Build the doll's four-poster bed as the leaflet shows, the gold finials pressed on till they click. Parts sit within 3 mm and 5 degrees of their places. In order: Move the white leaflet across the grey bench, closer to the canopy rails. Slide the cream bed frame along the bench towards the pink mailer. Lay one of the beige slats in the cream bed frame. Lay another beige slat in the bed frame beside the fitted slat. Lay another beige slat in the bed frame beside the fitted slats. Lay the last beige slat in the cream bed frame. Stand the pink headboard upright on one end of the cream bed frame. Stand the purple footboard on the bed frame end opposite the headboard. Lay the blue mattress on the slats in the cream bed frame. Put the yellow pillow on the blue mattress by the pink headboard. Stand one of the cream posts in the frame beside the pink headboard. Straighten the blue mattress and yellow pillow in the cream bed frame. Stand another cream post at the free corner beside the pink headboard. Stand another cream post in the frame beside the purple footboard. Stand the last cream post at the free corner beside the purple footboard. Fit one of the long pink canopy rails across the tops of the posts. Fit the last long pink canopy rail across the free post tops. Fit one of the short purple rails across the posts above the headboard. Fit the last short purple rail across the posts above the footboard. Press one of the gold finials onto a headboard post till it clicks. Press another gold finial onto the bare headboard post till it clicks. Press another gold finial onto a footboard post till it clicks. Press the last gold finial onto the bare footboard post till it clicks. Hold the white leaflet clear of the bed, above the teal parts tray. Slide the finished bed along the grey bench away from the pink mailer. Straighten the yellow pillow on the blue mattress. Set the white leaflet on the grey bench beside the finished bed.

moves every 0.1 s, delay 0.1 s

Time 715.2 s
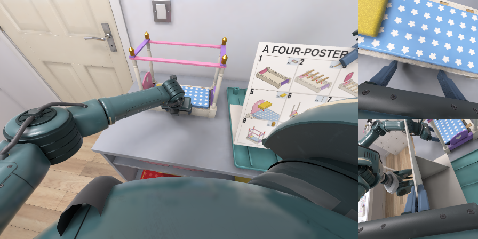C549 R597538334427564475514549586003e619510276 L495611366508587549599500484092e442547286 E473549

L500498510
L499497499
L497493490
L497489486
L497488489e484496500
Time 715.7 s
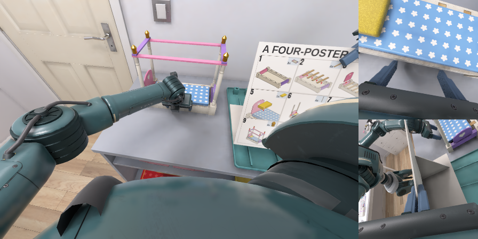C549 R597539334427564475514549586003e619510275 L495609367508586550599500484092e441546286 E473549

L499491492
L499495496
hold
hold
hold
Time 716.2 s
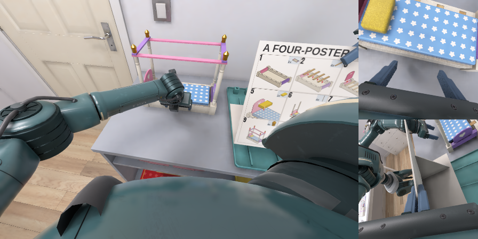C549 R597538334427564475514549586003e619510276 L494604363508586550599501484092e436544286 E473549

hold
hold
L501500500
hold
hold
hold
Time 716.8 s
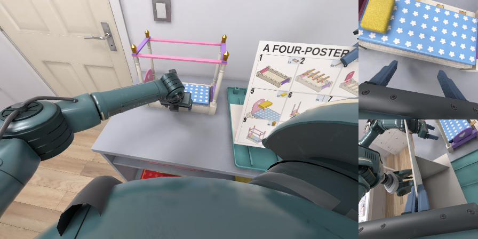C549 R597538334427564475514549586003e619510275 L495605363508586550599501484092e436544286 E473549

L499496500503500499500
L498491501507500499500
L497488503511500498500
L498490504513500497500
L499498507511500498500
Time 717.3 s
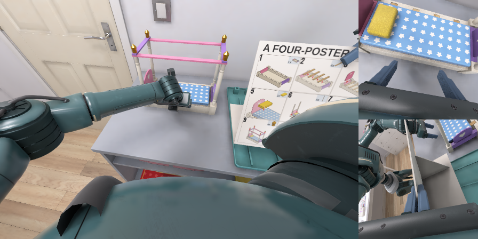C549 R597538334427564475514549586003e619510275 L494601364509579560599500484092e432543285 E473549

L501506510506500499500
L501506508
L500502502501500500500
L500500499
hold
